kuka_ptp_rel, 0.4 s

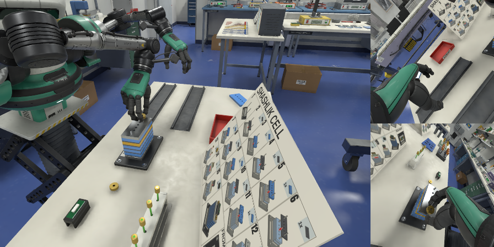R joints 121 -2 -107 86 108 -111 169, 417 25 121, 0 0 -100, 3 -100 0, 30, tips 15 24 124, 23 69 126, 6 69 126, -10 40 66, -21 39 59. L joints 70 102 -46 132 91 -63 24, 414 323 183, 1 -1 -100, -98 20 -1, 77, tips 15 -1 124, 24 -93 126, 6 -93 125, -10 -40 66, -21 -39 60. Torso joints 230. Base. Camera 777 -516 496, -30 78 -54, 93 36 0

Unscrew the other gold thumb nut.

R: PTP_REL {A1 0.05, A2 0.25, A3 -0.13, A4 0.27, A5 -0.55, A6 0.19, A7 -0.76}
R: GRIP(21.2)
R: SET_thumb({thumb_x -0.1, thumb_y 4.9, thumb_z 0.0})
R: SET_index({index_x 0.0, index_y -6.0, index_z 0.0})
R: SET_middle({middle_x 1.0, middle_y -6.0, middle_z 0.0})
L: PTP_REL {A1 -0.09, A2 -0.29, A3 0.04, A4 -0.18, A5 -0.16, A6 -0.13, A7 0.04}
L: GRIP(77.1)
